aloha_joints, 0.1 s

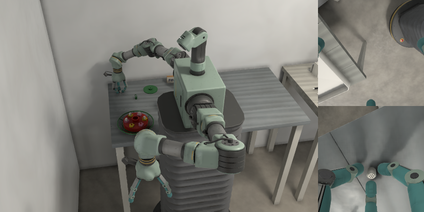R joints 53 73 -82 54 -101 73 -80, 370 -679 20, 0 0 -100, -80 -61 0, 25, tips 0 -21 147, 18 10 147, -18 10 147. L joints 5 110 -1 128 -101 98 -84, 303 421 317, 0 0 -100, 0 -100 0, 142, tips 0 82 147, 71 -41 147, -71 -41 147. Torso joints 486. Base. Camera 375 1262 1352, -11 -79 -61, -99 15 -2
[0.085, 1.916, -0.009, 2.237, -1.770, 1.706, -1.464, 1.00, 0.000, 0.082, 0.147, 0.071, -0.041, 0.147, -0.071, -0.041, 0.147, 0.933, 1.281, -1.438, 0.943, -1.769, 1.269, -1.395, 0.18, 0.000, -0.021, 0.147, 0.018, 0.010, 0.147, -0.018, 0.010, 0.147, 0.486, 0.000, 0.000, 0.000]

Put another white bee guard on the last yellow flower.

[0.085, 1.916, -0.009, 2.237, -1.770, 1.705, -1.464, 1.00, 0.000, 0.082, 0.147, 0.071, -0.041, 0.147, -0.071, -0.041, 0.147, 0.924, 1.274, -1.436, 0.933, -1.762, 1.257, -1.395, 0.18, 0.000, -0.021, 0.147, 0.018, 0.010, 0.147, -0.017, 0.010, 0.146, 0.486, 0.000, 0.000, 0.000]
